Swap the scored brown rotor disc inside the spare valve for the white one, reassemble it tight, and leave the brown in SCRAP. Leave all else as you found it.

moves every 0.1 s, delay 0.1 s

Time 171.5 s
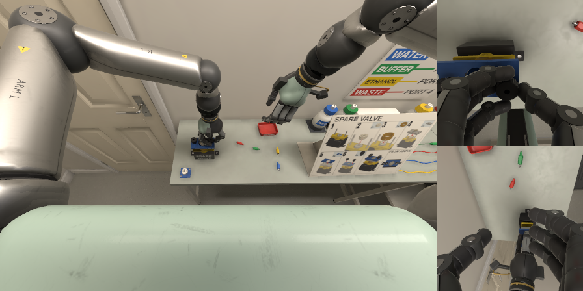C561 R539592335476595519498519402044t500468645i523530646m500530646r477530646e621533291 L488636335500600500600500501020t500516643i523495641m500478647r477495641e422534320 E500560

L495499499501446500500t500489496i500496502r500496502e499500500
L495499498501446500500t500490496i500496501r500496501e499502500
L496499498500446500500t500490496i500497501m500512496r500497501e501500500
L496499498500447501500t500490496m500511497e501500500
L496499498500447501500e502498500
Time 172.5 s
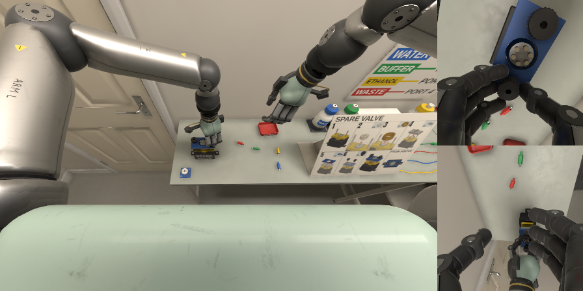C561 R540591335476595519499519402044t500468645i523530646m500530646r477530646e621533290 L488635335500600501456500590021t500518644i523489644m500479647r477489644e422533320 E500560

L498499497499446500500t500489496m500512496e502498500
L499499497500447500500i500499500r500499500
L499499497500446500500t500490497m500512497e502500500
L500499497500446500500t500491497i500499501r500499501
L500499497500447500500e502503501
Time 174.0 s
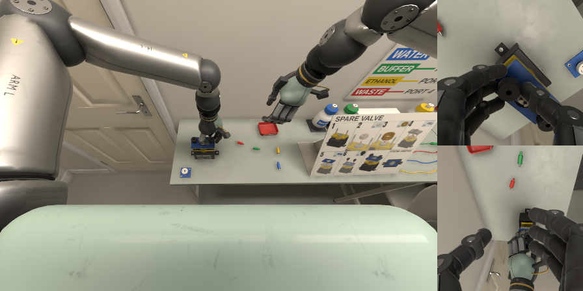C561 R540591335476595519499519402044t500468645i523530646m500530646r477530646e621533291 L488635335499600500420499440026t500521645i523487645m500477647r477487645e424530320 E500560

L498499499500555499500t500507500i500491501m500497499r500491501
L499499499500555500500t500503500i500493501m500500499r500493501
L499500498500554500500m500501500
L499499499500554500500e508488498
L499499499499554500500m500501500
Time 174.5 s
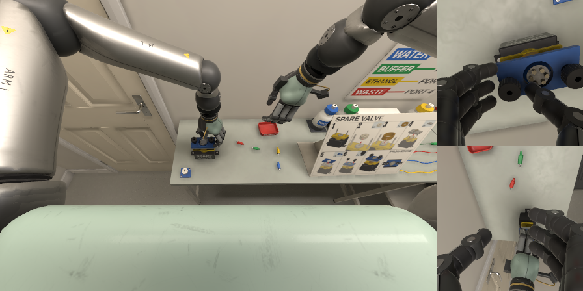C561 R540591335476595519499519402044t500468645i523530646m500530646r477530646e622533291 L488635335500600500407500538036t500527645i523476646m500474646r477476646e426525319 E500560

L499499499500554500500
L498500499500553500500e509487496
L498499499500554500500
L499499499500555500500
L499499499500554499500
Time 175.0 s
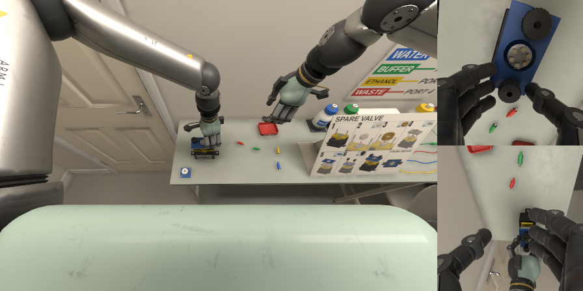C561 R540592335476595519499519402044t500468645i523530646m500530646r477530646e622533291 L488635335499600500484500599035t500527645i523476647m500474646r477476647e431518317 E500560

L499499499499554499500e500501501
L499499498499554500500
L498500499500554500500e499503501
L499499499500554500500
L499499498500555500500e499503501
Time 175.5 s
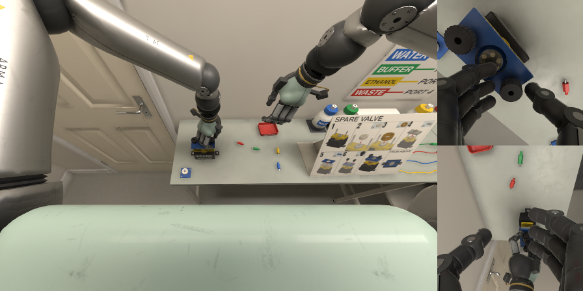C561 R540592335476595519499519402044t500468645i523530646m500530646r477530646e621533291 L488635335500600500576500565035t500527645i523476647m500474646r477476647e432516316 E500560

L499499499500555499500
L499500499500553499500e498503501
L499499499500554500500
L499499498500554500500e500502501
L499499499500554500500
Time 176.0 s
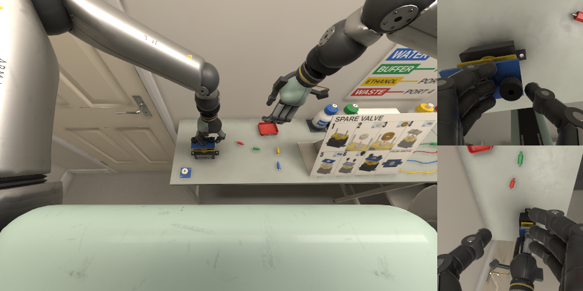C561 R540592335476595519499519402044t500468645i523530646m500530646r477530646e622533291 L488635335500600500595500468035t500527645i523476647m500474646r477476647e433515316 E500560

L498500499499554500500t500497500i500503500m500503500r500503500
L499499499499554500500t500495500i500505500m500505500r500505500
L499499499500542499500
L499499498500521499500t500495500i500505500m500505500r500505500
Lt500495500i500504500m500505500r500504500
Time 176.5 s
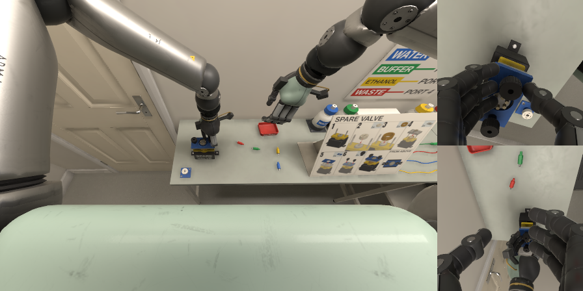C561 R540592335476595519499519402044t500468645i523530646m500530646r477530646e621533291 L488636335500600500528500404028t500523645i523479647m500478646r477479647e435512315 E500560

Lt500495498i500502499m500503499r500502499
Lt500485494i500507497m500508497r500507497
Lt500476489i500511496m500513495r500511496
hold
Lt500477488i500507497m500516494r500507497
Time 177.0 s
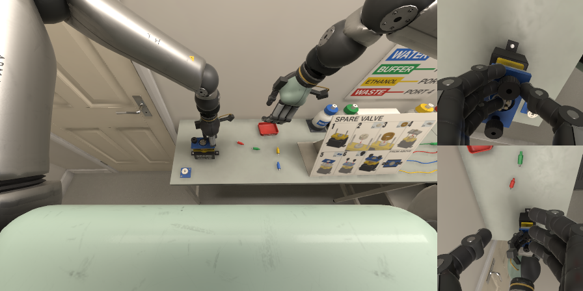C561 R540592335476595519499519402044t500468645i523530646m500530646r477530646e621533291 L488635335500600499524499403022t500519644i523486645m500479646r477486645e436512315 E500560

L498498501t500481491i500502499r500502499
Lt500483492i500502500m500519494r500502500
Lt500485494i500500501m500518495r500500501
L498498502t500487495i500499501m500517495r500499501
L498498502501496500500t500489496i500497501m500513497r500497501
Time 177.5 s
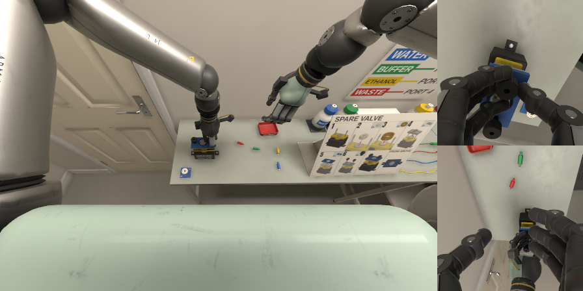C561 R540592336476595519498519402044t500468645i523530646m500530646r477530646e621533291 L488636334500600499524499403021t500516643i523494643m500478647r477494642e435512315 E500560

L498499501501477500500t500491497i500496502m500511498r500496502
L498499501500457500500t500493498i500496502m500510498r500496502
L498499501500448500500t500494498m500509498r500496502
L498499501500447500500t500495498i500497501m500508498r500497501
L498499500501446501500t500496499i500497501m500506498r500497501
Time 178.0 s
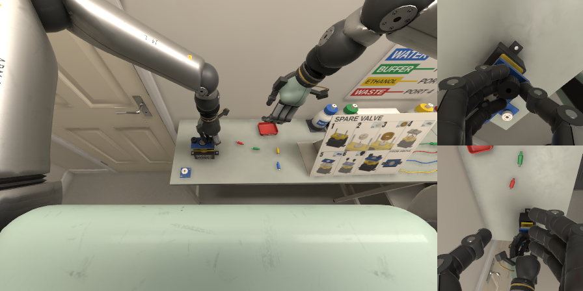C561 R540592336476595519499519402044t500468645i523530646m500530646r477530646e621533291 L488635334500600500562499421022t500518645i523490645m500479647r477490645e432516316 E500560

L498499500501446501500t500497499i500497501r500497501e494512504
L498500500500446500500t500495498
L497499500500446500500t500494498r500499500
L497499500501446501500t500492498r500501500
L497500500501446501500t500489496i500502499m500506498r500502499e496512503
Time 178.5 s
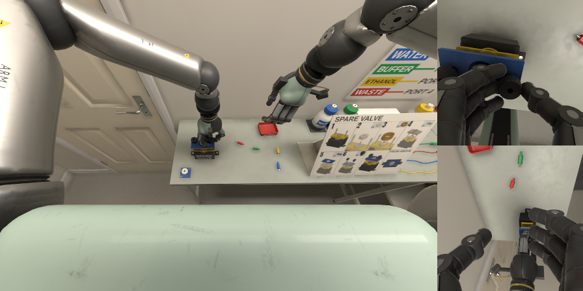C561 R540592335476595519498519402044t500468645i523530646m500530646r477530646e621533291 L488635335501600500598499520023t500521645i523486646m500481647r477486646e427523318 E500560

L497500500500446500500t500488496m500507498r500503499
L497499499500446500500r500502499
L496499499500446501500
L496500498500446501500t500490497
L496500498500447501500e497511502
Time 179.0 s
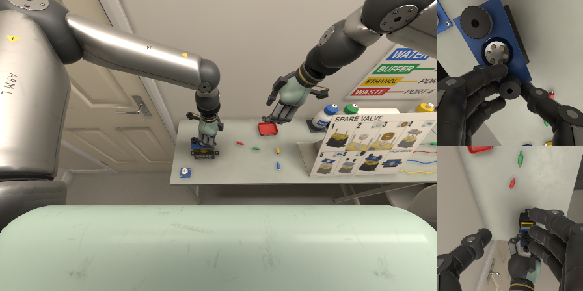C561 R539592335476595519498519402044t500468645i523530646m500530646r477530646e621533291 L488635335500600500535500594022t500520645i523488645m500480647r477488645e423530319 E500560

L496499498500446501500t500491497r500499500e497511502
L497499497500446500500e499503500
L497500497500446500500t500492497e501500500
L497499497500447501500i500499500
L497499496500447501500e502499500
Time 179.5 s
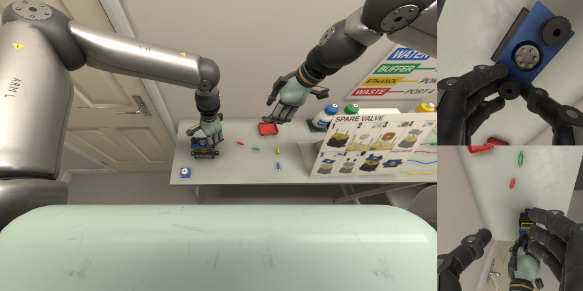C561 R540592335476595519499519402044t500468645i523530646m500530646r477530646e621533291 L488635335500600500440500580022t500520645i523488645m500480647r477488645e422533320 E500560

L498500496500446500500e502499500
L498499497500446500500t500492497i500501500e500504501
L498499497500446500500t500491497m500509497r500501500e501499500
L499499497500447500500t500490497m500510497
L500499497500447500500t500491497i500501500e502500500
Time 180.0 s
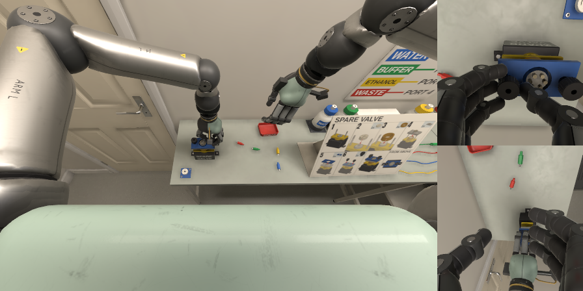C561 R540592335476595519499519402044t500468645i523530646m500530646r477530646e622533290 L488635335500600500400500492022t500519645i523488645m500479647r477488645e422533320 E500560

L500499497500447500500t500494498m500508498e503498500
L500499498500446500500t500498499m500503499
L500499498500454500500t500501500i500499500m500499500r500499500
L500499499500491500500i500498500e502502501
L500500499500532500500t500501500m500499500r500498500
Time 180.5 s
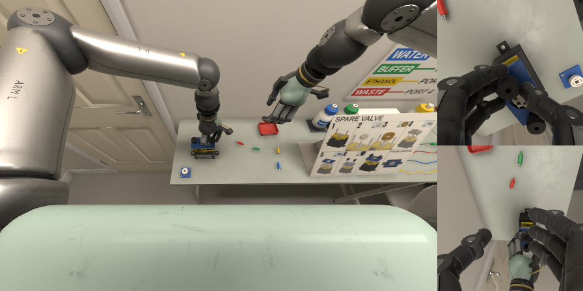C561 R540592335476595519499519402044t500468645i523530646m500530646r477530646e622533291 L487635335500600500443500418023t500519645i523489645m500478647r477488645e421535320 E500560

L500499499500551500500t500501500i500498500m500499500r500498500e506488499
L499499498500554500500t500503500i500496500m500497500r500496500
L498499499500554500500t500507500i500491501m500495500r500491501e506487498
L499500499500554500500i500491501m500497499r500491501
L499499499500554499500t500504500i500492501m500500499r500492501
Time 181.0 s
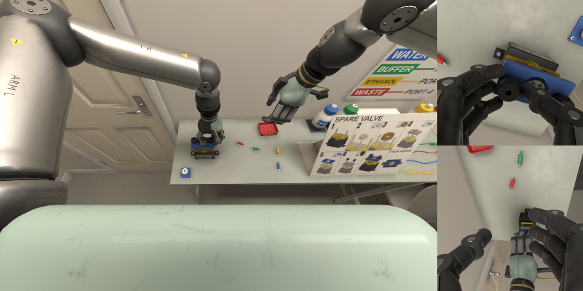C561 R540592335476595519498519402044t500468645i523530646m500530646r477530646e621533291 L487635335499600500402499480031t500523645i523483645m500475647r477483645e424530320 E500560

L499499499499555499500e507486497
L498499499499554500500i500497501r500497501
L499499499500553500500
L499499498500554500500
L499499499500554500500e510487497
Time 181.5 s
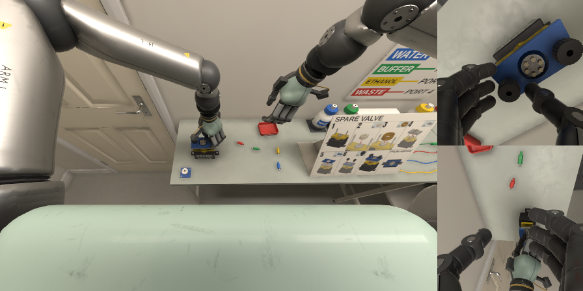C561 R540592335476595519499519402044t500468645i523530646m500530646r477530646e621533291 L488635335500600500432500573035t500527645i523475647m500474646r477475646e427523318 E500560

L499499499500553499500
L499500499500554499500e510487496
L499500499500555500500e507494498
L499499499500554500500
L499499499500553499500e500500500
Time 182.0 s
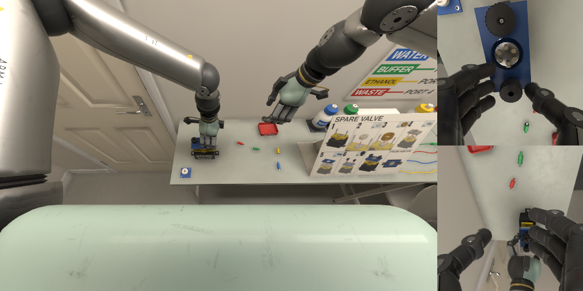C561 R540592335476595519499519402044t500468645i523530646m500530646r477530646e621533291 L488635335500600500528500596035t500527645i523475647m500474646r477475647e432516316 E500560

L499499499500554499500e499500500
L498500498499555500500e499503501
L499499498500554500500e501502501
L499499499500554500500e500502501
L499499499500554500500e501500500
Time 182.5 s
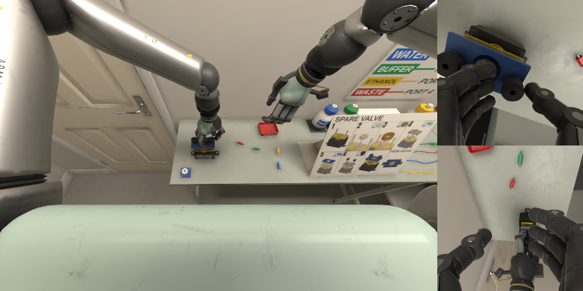C561 R540592335476595519499519402044t500468645i523530646m500530646r477530646e622533291 L488635335500600500597500526035t500527645i523475647m500474646r477475647e432516316 E500560

L499499499500554499500e500502500
L499499499500554499500e500500500
L499500498500554500500
L499499498500554500500t500498500i500502500m500501500r500502500
L499499499499554500500t500495500i500505500m500505500r500505500
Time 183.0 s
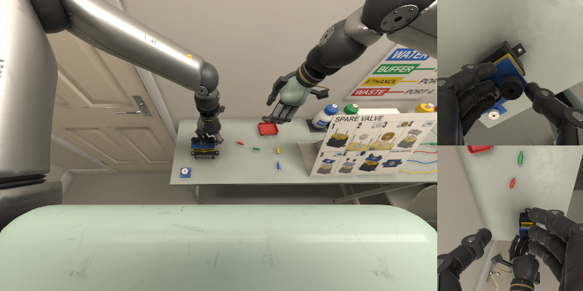C561 R540592335476595519499519402044t500468645i523530646m500530646r477530646e622533291 L488635335500600500572500430035t500527645i523475647m500474646r477475647e433515316 E500560

L499499499500550500500i500505500r500505500
L499499499500531500500t500495500i500505500m500505500r500505500
L498499499500511500500t500495500i500505500m500505500r500505500
Lt500499500i500501500m500501500r500501500
Lt500492497i500503499m500504499r500503499
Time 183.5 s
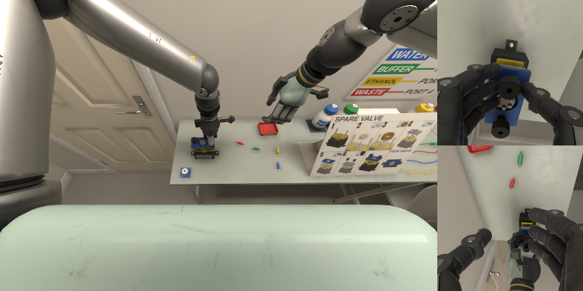C561 R540592335476595519499519402044t500468645i523530646m500530646r477530646e621533291 L488635335500600500511500401024t500521645i523481647m500479647r477481647e437510314 E500560

L499500499500496500500t500482492i500508497m500509497r500508497
L499500499500477500500t500476488i500512495m500513495r500512495
L499499500500457500500t500479490i500509496r500509496
L498499501501447500500t500480491i500506498m500516494r500506498
L498498502501445500500t500483493i500502500m500517495r500502500e490512505
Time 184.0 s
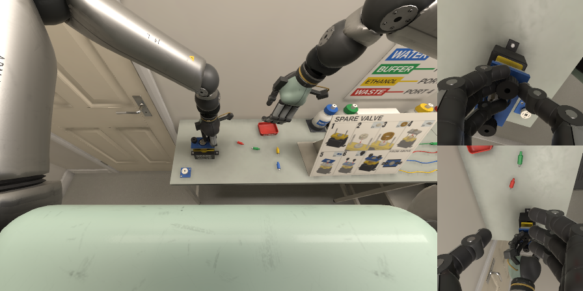C561 R540592336476595519498520402044t500468645i523530646m500530646r477530646e621533291 L488635334500600499543499410021t500516643i523492643m500478647r477492642e434513315 E500560

L497498502501445500500t500484493i500500501r500500501
L497499502501445500500t500485494i500499501m500515496r500498501
L496499501500445500500t500487495i500498501m500511497r500497501
L496499501500445500500t500489496i500497501m500510497r500496501
L495499500500445501500t500491497i500496502m500509498r500496502e494512503
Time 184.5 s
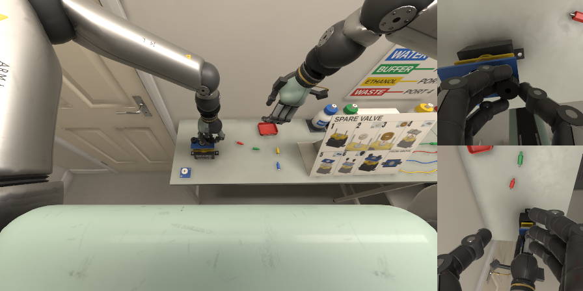C561 R539592336476595519498519402044t500468645i523530646m500530646r477530646e621533291 L488635334501600500599499490021t500517644i523493643m500479647r477492643e428520318 E500560

L495499500500444501500t500492497i500496501e495512503
L496499499501444501500i500497501r500498501e494513503
L495499499501445501500t500492498m500507498r500498501e494514503
L495500499500446500500e494513502
L496499498500445500500t500492497m500506498
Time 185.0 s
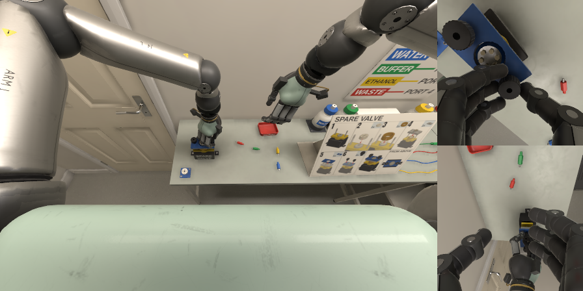C561 R539592335476595519499519402044t500468645i523530646m500530646r477530646e621533291 L488635335500600500560499580022t500519645i523488645m500480647r477488645e425527319 E500560

L496499498500444501500i500499500r500499500
L496500498500445501500t500493497i500498500m500505498r500499500
L496500497500445500500t500494498i500498501
L496499497500445500500t500493498i500499501m500506498e500501500
L497499497500446500500t500490497i500502500m500508498r500501500e503497500
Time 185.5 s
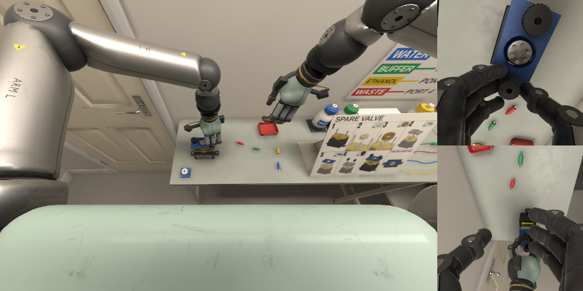C561 R539591335476595519499519402044t500468645i523530646m500530646r477530646e621533290 L488635335500600501463500593022t500519645i523487645m500480647r477487645e421534320 E500560

L498499497500446501500t500489496r500502499e501502501
L498499497499445500500i500503499m500510497e502500500
L499499497500445500500t500491497i500501500m500509498r500501500
L499499497500445500500t500493498m500508498e501503501
L499499497500445500500t500494499i500499501m500507498r500499501e501498500
